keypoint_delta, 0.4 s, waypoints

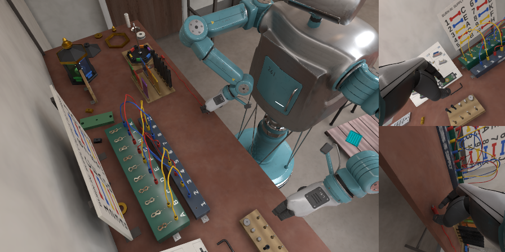R 68 867 675, -29 86 41, -85 -3 -52, 10, tips 15 29 124, 15 64 125, 6 44 74. L 231 645 172, -22 97 6, 85 16 50, 9, tips 16 -30 124, 15 -65 125, 6 -43 74. Base. Camera 890, -1 83 56, 100 2 0

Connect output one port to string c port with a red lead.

R500509501496500496503501501t500500501i500501500m500500500 L500500500504501502496499498t500500500i499501500m500500500 B500500500
